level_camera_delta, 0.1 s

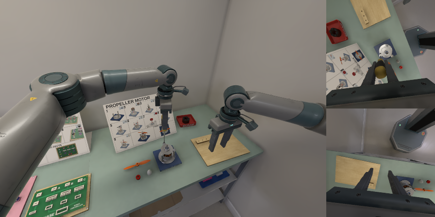R 249 480 384, 0 100 0, -93 0 -36, 56. L 7 439 487, -1 100 0, 5 0 -100, 29. Base. Camera 668, 0 57 82, 100 0 0

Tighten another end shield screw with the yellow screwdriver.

R500500500 L501502500500504499490 B500500500
